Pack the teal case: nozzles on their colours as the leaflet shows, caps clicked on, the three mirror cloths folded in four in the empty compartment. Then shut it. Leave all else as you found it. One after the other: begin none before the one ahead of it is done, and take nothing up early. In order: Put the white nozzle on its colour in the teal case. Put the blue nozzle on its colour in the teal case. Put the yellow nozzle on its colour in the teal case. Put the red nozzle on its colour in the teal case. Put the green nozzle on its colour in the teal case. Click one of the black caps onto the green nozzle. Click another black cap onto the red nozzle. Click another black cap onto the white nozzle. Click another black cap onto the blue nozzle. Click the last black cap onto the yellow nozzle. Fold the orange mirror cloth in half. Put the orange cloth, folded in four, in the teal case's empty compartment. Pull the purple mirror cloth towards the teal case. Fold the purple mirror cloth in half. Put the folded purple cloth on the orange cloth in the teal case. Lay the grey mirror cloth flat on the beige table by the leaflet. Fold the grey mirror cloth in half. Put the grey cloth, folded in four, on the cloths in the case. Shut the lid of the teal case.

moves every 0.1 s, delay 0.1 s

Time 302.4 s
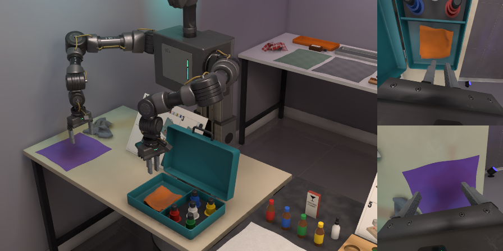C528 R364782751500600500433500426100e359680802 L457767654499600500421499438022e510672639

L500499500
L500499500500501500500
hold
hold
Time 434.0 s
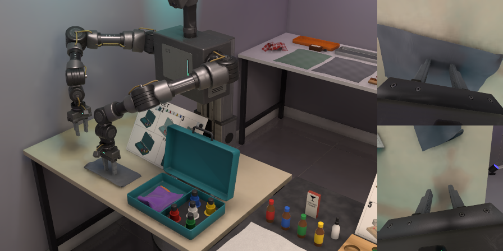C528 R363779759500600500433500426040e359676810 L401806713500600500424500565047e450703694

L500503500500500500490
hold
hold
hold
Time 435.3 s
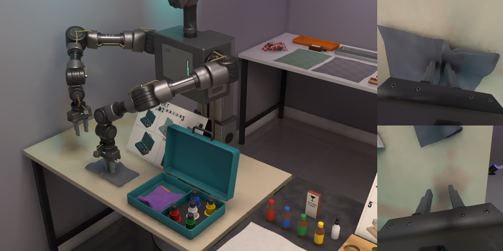C528 R363779759500600500433500426040e359676810 L401806713500600500424500565024e450703694

L500503500
L500503500500500500494
hold
L500503500500500500494
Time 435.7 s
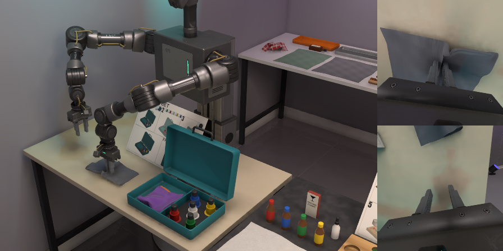C528 R363779759500600500433500426040e359676810 L401806713500600500424500565011e450703694

L500503500500500500494
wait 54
L500499500
L501496499
L501492499
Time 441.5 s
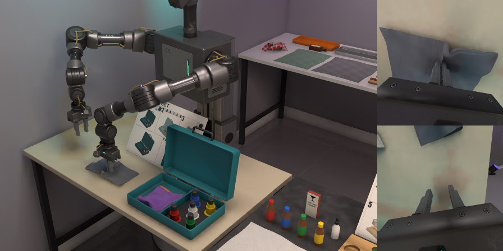C528 R363779759500600500433500426040e359676810 L401806713500600500424500565003e450703694

L501488500
L501486500
L500486500500500499500
L500486500
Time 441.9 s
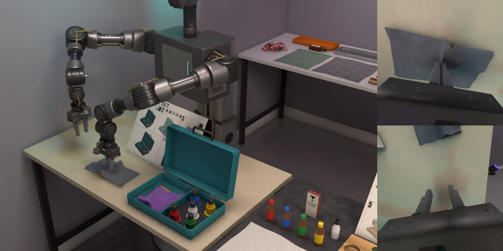C528 R363779759500600500433500426040e359676810 L401801713499600500424500565003e450699692

L500487500
L501490499
L501494500
L501497501
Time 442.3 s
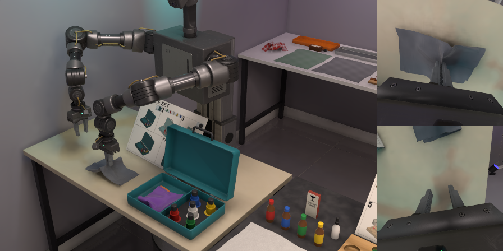C528 R363779759500600500433500426040e359676810 L401796713500600500424500565003e450696691

hold
hold
hold
L500503500
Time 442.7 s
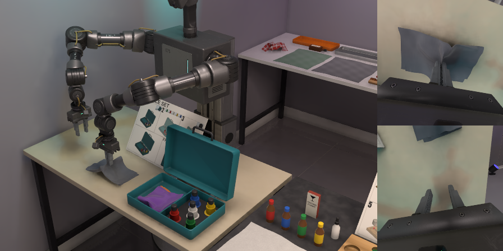C528 R363779759500600500433500426040e359676810 L402795713500600500424500565003e450695691

L500507500500501500500
L500512500
L500515501
L500517501
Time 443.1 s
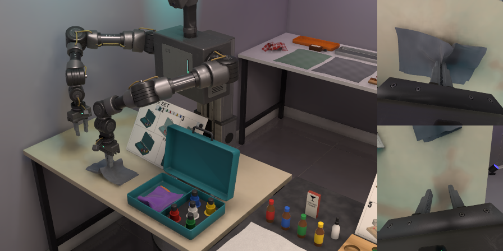C528 R363779759500600500433500426040e359676810 L401800714501600500425501566003e450699693

L500515500
L500512500
L500507500500500501500
hold
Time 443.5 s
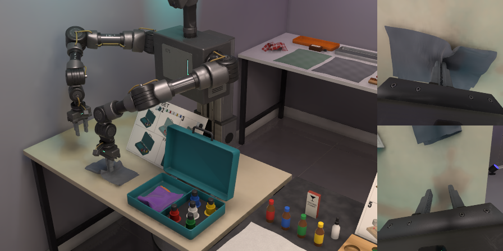C528 R363779759500600500433500426040e359676810 L401805714500600500425500566003e449702694

L500501500
hold
hold
L500500500500500500514
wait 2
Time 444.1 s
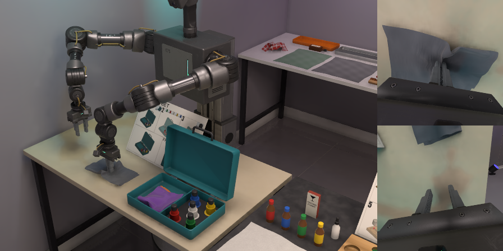C528 R363779759500600500433500426040e359676810 L401805714500600500425500566003e450703694

hold
L500500500500500500516
hold
hold
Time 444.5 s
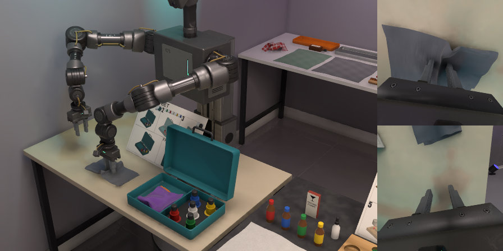C528 R363779759500600500433500426040e359676810 L401805714500600500425500566033e450703694

L501501500
hold
L500501500
L500501500
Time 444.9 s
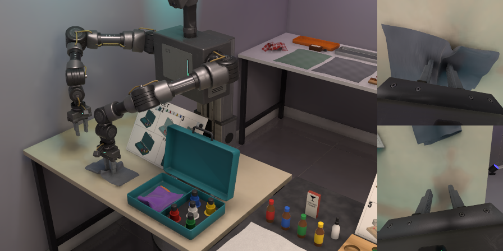C528 R363779759500600500433500426040e359676810 L401806714500600500425500566032e450703694

L500501500
L500501500
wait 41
L500501500500500500516
hold
hold
hold
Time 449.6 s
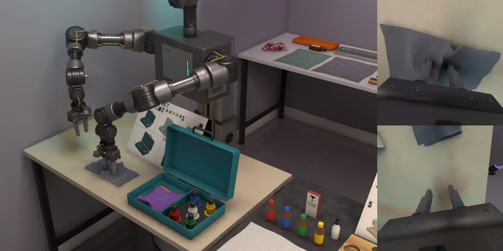C528 R363779759500600500433500426040e359676810 L401806714500600500424500566045e450704694

L500500500500500500516
hold
hold
L501501500
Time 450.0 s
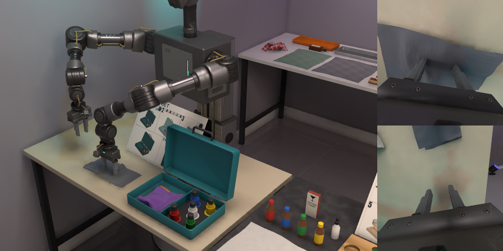C528 R363779759500600500433500426040e359676810 L401806714500600500424500566064e450704694

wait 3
L500501500
L500502500
L500503500
hold
hold
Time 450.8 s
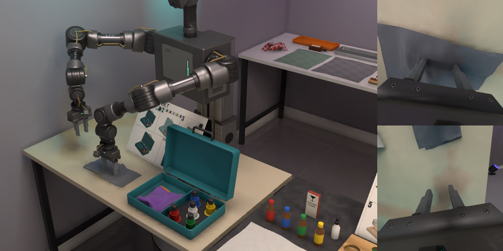C528 R363779759500600500433500426040e359676810 L401806714500600500424500566064e450704694

L500504500
L500504500500500500490
hold
L500503500
hold
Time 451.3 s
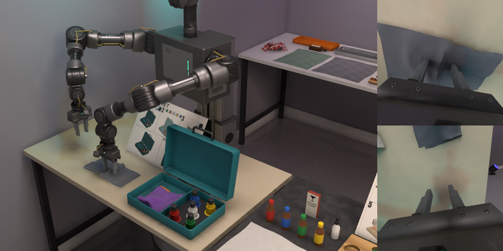C528 R363779759500600500433500426040e359676810 L401806714500600500424500565054e450704694

L501504500500500500490
L501504500500500500490
L501503500
hold
L500504500500500500490
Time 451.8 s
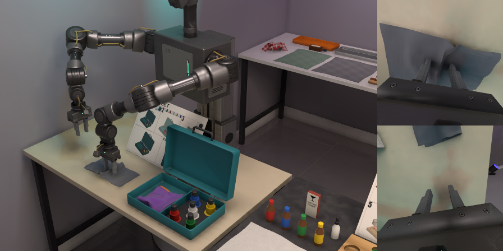C528 R363779759500600500433500426040e359676810 L401806714500600500424500565044e450704694

L501504500500500500490
L501503500500500499503
hold
L500504500501500500490
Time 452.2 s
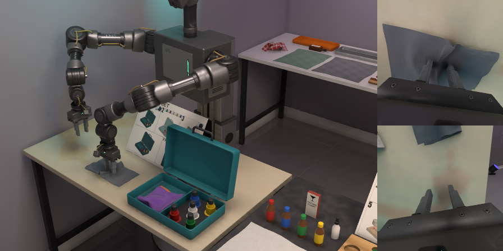C528 R363779759500600500433500426040e359676810 L401806714500600500424500565038e450704695

L500504500500500500490
L501503500500500500490
hold
L500504500
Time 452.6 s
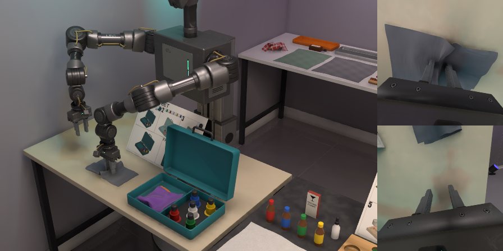C528 R363779759500600500433500426040e359676810 L401806714500600500424500565028e450704694

hold
L501504500500500500492
hold
hold
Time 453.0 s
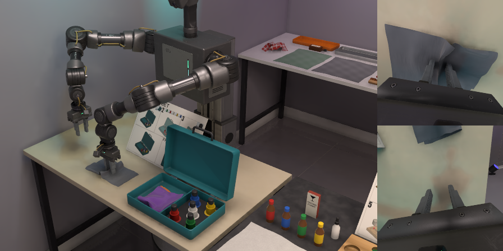C528 R363779759500600500433500426040e359676810 L401806714500600500424500565028e450704694

L501503500
hold
L500504500
L500504500500500500491
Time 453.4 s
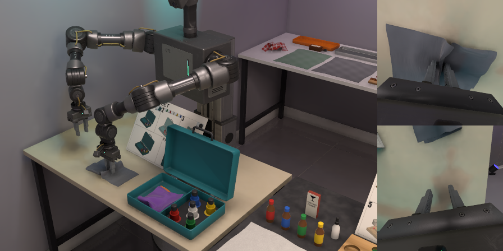C528 R363779759500600500433500426040e359676810 L401806714500600500424500565020e450704694

hold
L501503500
hold
L501504500500500499494
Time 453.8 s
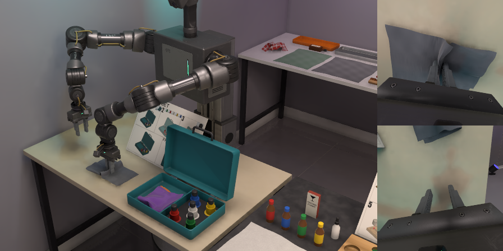C528 R363779759500600500433500426040e359676810 L401806714499600500424500565012e450704694

L501504500500500499494
hold
hold
L501503499
hold
L501504500
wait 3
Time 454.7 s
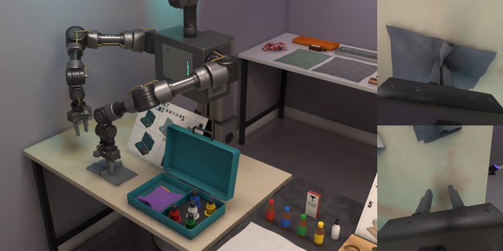C528 R363779759500600500433500426040e359676810 L401806714500600500424500565004e450704695

hold
hold
L501503499
hold
hold
L501504500
hold
hold
hold
hold
hold
L501503499
hold
L501504500
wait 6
L501503500
hold
hold
L501504499
hold
hold
hold
hold
hold
L501503500
hold
hold
L501504500
hold
hold
hold
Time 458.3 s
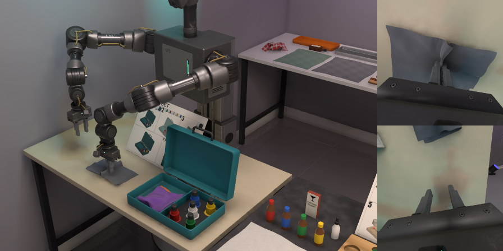C528 R363779759500600500433500426040e359676810 L401806714500600500424500565004e450704695

hold
hold
L501503499
hold
L501504500
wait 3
L500498500
L501494499
L501488499
L501483500
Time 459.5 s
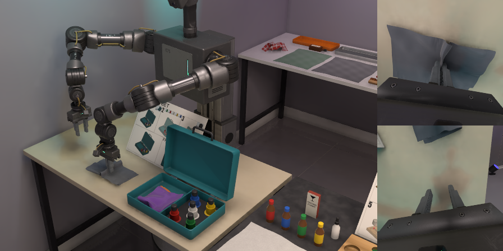C528 R363779759500600500433500426040e359676810 L401805714500600500424500565004e450703694

L501480500
L500480499
L500480500
L500481500
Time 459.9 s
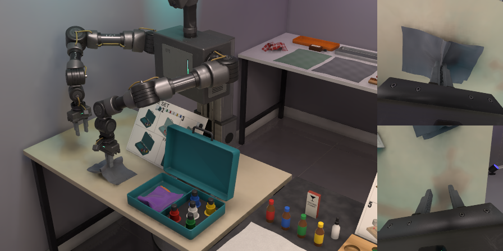C528 R363779759500600500433500426040e359676810 L402797713500600500424500565004e450697691

L501486500
L501491500
L500495500501500500500
hold
